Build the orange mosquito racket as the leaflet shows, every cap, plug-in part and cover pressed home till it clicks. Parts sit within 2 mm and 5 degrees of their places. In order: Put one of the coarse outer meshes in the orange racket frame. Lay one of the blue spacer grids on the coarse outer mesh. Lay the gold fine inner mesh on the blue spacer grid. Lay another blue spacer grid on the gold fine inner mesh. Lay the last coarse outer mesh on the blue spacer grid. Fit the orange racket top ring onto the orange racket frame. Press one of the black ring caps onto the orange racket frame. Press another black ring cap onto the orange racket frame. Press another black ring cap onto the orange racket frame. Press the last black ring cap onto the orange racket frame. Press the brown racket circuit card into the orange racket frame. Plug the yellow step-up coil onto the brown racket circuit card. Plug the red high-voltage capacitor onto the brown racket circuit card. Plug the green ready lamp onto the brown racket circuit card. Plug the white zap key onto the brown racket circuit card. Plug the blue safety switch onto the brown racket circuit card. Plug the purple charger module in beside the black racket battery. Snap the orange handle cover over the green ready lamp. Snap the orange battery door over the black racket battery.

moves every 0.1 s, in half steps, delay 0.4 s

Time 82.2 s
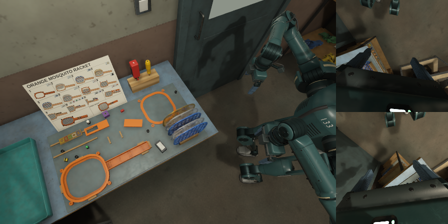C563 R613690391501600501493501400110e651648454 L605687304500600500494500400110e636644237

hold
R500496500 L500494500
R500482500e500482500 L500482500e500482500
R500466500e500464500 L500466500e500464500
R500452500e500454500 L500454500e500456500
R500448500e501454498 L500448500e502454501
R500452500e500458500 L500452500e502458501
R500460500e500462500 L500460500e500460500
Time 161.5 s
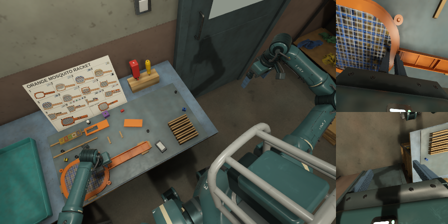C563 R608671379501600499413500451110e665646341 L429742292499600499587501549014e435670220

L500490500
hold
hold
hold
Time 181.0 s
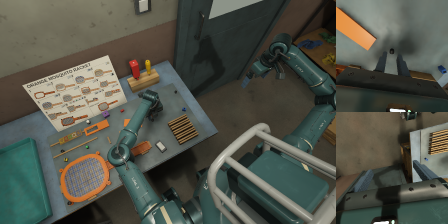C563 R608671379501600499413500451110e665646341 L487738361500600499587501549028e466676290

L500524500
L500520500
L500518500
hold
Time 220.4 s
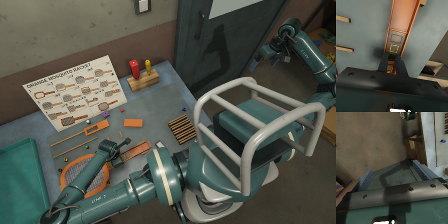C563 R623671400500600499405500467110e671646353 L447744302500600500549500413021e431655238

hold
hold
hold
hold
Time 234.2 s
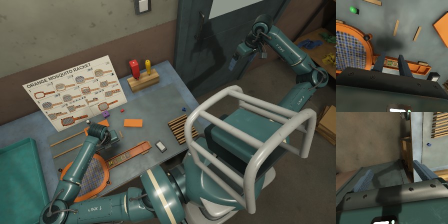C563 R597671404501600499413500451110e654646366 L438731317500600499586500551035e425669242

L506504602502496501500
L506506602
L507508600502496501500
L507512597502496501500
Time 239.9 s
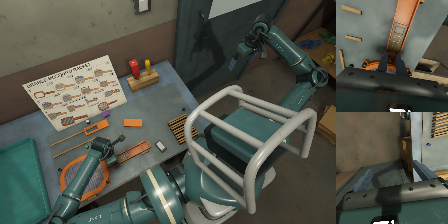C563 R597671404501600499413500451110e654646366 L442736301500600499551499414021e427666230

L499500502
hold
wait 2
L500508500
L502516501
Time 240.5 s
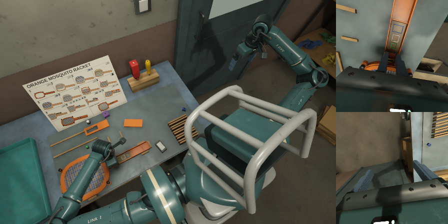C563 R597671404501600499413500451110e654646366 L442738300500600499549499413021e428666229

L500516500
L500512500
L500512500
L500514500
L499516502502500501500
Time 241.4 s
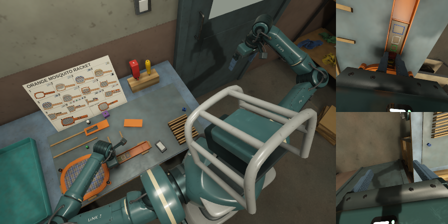C563 R597671404501600499413500451110e654646366 L442742300500600499549499413021e427667230

hold
hold
hold
hold
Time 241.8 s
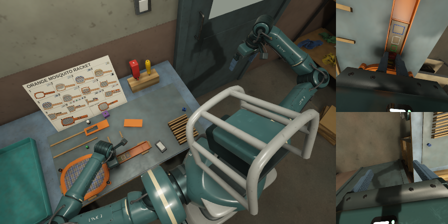C563 R598671403500600499413500451110e654646366 L442742300498600499549500413021e427667231

L499522502
L499512502
L499504502
L499496502
hold
L499496502
hold
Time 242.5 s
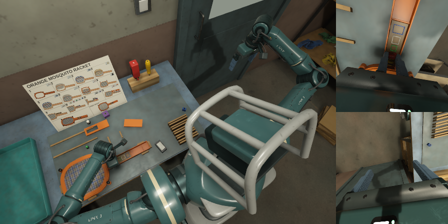C563 R598671404501600499413500451110e654646366 L442742300499600499549499413021e427667230

hold
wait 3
L499500502
L499502502500500500510
L499504502500500500506
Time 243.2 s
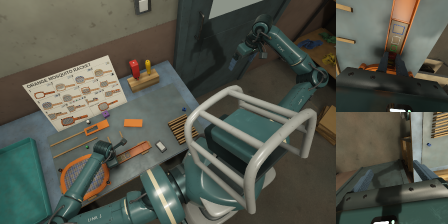C563 R597671404501600499413500451110e654646366 L442742300499600499549499413021e427667230

L499502502
hold
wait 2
L500476500
L496452502
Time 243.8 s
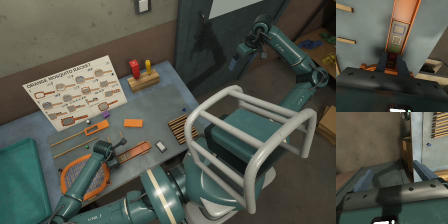C563 R597671404501600499413500451110e654646366 L442742300499600499549499413027e427667230

L472446513500504500500
L445454525500508500500
L425474537500512500500
L411492542500514500500
L404504544500516500500e489502540
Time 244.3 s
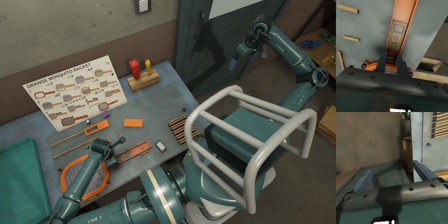C563 R597671404501600499413500451110e654646366 L441735300499600499549499413027e428666229

L406508545502516501500
L407512544500514503500
L417520537499512502500
L442530525500510500500
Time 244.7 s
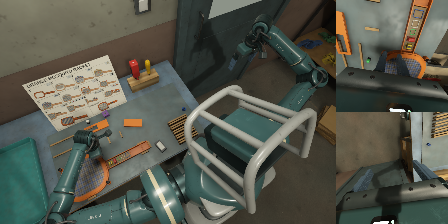C563 R597671404501600499413500451110e654646366 L424731308500600499541499409027e426666233

L468534515
L487522507502502501500
L496508502
hold
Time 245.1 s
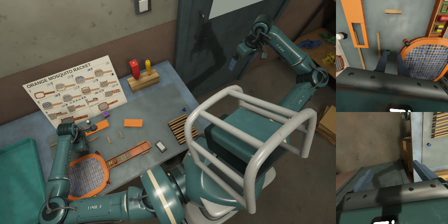C563 R597671404501600499413500451110e654646366 L405734316500600499531499405027e424668244

hold
hold
L501510498499494502500
L501520498499488502500
L503524500500490500500
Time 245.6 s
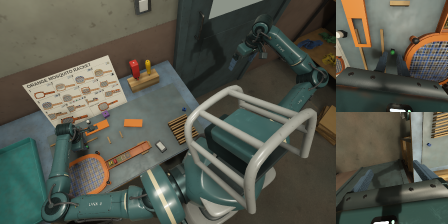C563 R597671404501600499413500451110e654646366 L402738317500600500529500404027e424669248

L500524500500494500500
L500524500
L500522500
L500512500
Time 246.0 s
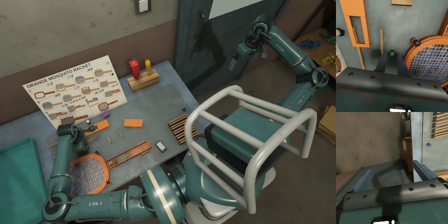C563 R597671404501600499413500451110e654646366 L402740317499600499534499406027e424670248

hold
hold
L500500500500500500473
hold
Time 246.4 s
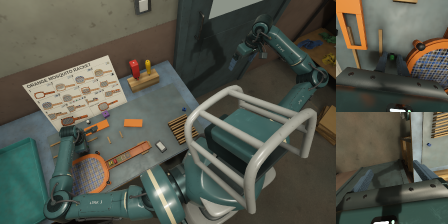C563 R597671404501600499413500451110e654646366 L402745317499600499536499407027e424672249

hold
hold
hold
hold
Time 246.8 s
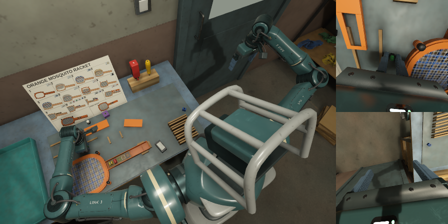C563 R597671404501600499413500451110e654646366 L402745317499600499536499407016e424672249

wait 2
L500478500
L504456498
L518440494500498500500
L536438487500496500500
L560456479500494500500
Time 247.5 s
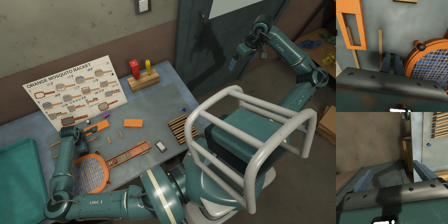C563 R597671404501600499413500451110e654646366 L402745317499600499536499407011e424672249

L579484471498492499500
L590502467498492499500
L590508467500492497500
L590510467500492497500
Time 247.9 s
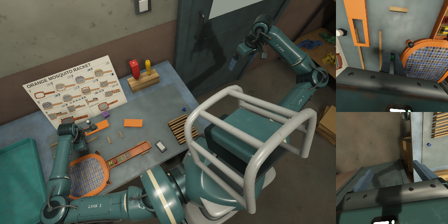C563 R597671404501600499413500451110e654646366 L406733316499600499537500407011e424668244

L590510467500492500500
L586512469500492500500
L575516473501492498500
L553524481
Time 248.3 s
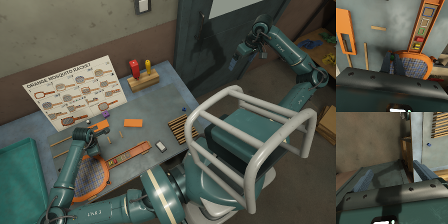C563 R597671404501600499413500451110e654646366 L425732310499600499543500410011e425667236

L529530490498498499500
L511522496
hold
hold
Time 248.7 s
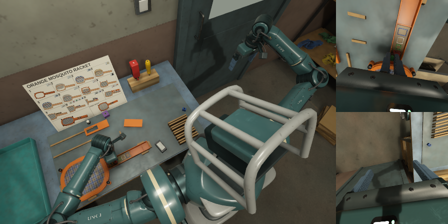C563 R597671404501600499413500451110e654646366 L443735304499600499548500412011e427667233

hold
hold
hold
hold
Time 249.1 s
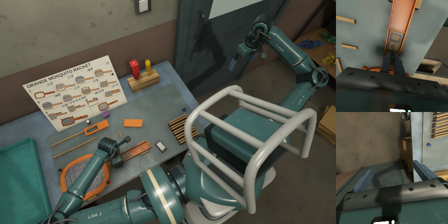C563 R597671404501600499413500451110e654646366 L447739302499600499549499413011e426668233

L499508502
L499518502
L502518501
L502514501
L500516500
L500520500
L500524500
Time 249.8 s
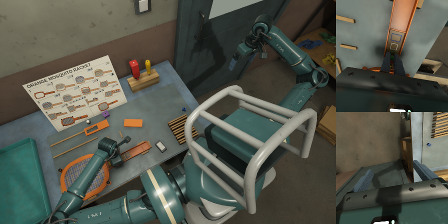C563 R597671404501600499413500451110e654646366 L447741302499600499549499413011e426668234

L500530500
hold
hold
hold
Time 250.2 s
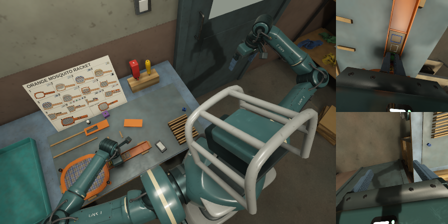C563 R598671404500600499413500451110e654646366 L447743302499600499549500413011e426669234

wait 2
L500520500
L500510500
L500502500
L500496500
hold
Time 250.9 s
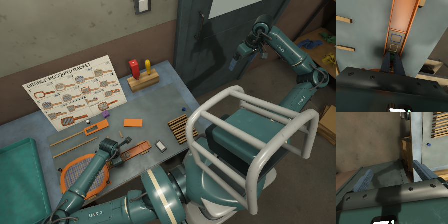C563 R598671403500600499413500451110e654646366 L447743302498600499549500413011e426669234

hold
hold
L500498500
hold
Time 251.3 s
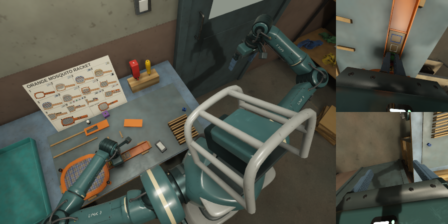C563 R597671404501600499413500451110e654646366 L447743302499600499549499413011e426669234

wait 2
L499502502
L499504502500500500510
L500502500502500501505
L500502500
hold
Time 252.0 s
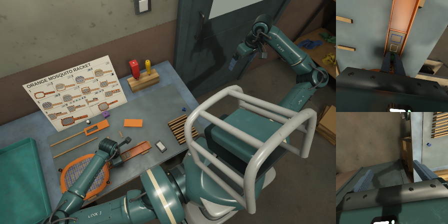C563 R597671404501600499413500451110e654646366 L447742302499600499549499413011e426669234

hold
hold
hold
hold
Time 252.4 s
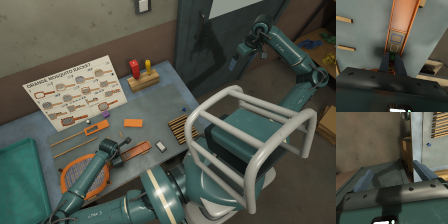C563 R597671404501600499413500451110e654646366 L447743302499600499549500413016e426669234

L500474500
L500448500500500500509
L496426505
L487416513500502500500
L466438537498508499500e492486527
L442468561498514499500
L430488575500516500500
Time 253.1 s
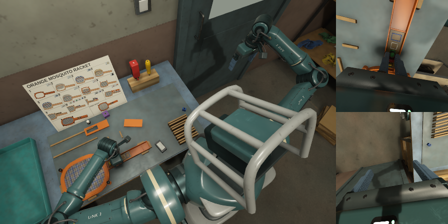C563 R597671404501600499413500451110e654646366 L447737302499600500549500413017e427667233

L429496577500516500500
L428498575500518500500
L426502577502518501500
L426506577500518503500
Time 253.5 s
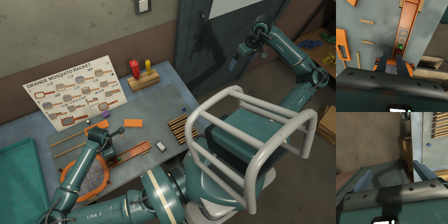C563 R597671404501600499413500451110e654646366 L439724310500600499544500410025e425665237

L428508578500518503500
L428510578502516501500
L428512575502516501500
L429516574500516503500
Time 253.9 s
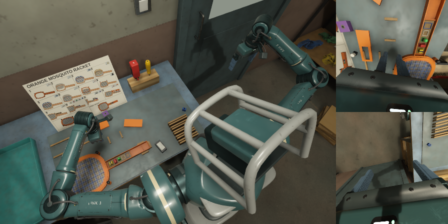C563 R597671404501600499413500451110e654646366 L423723326500600499532499405025e423667252

L433524569500516503500
L454538548502512501500
L473548527500506503500
L486550512500502503500
